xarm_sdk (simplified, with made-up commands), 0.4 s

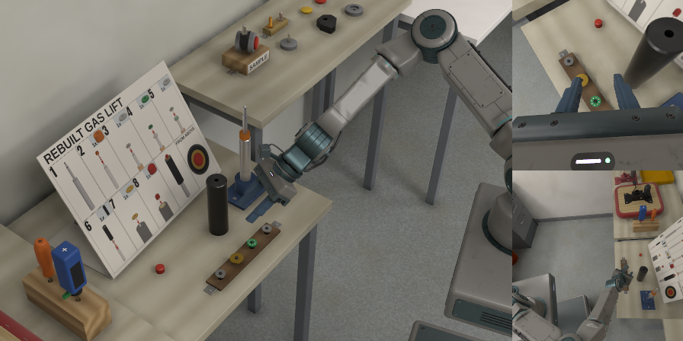R 650 106 128, 51 49 -70, 71 -71 2, 45. Camera 168 1239 1355, 28 -69 -67, -93 -38 0
arm.set_servo_cartesian([649.9, 105.7, 128.0, 178.7, -45.4, 45.8])
arm.set_gripper_position(346)

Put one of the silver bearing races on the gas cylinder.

arm.set_servo_cartesian([647.9, 186.3, 84.1, 178.3, -48.7, 50.8])
arm.set_gripper_position(322)
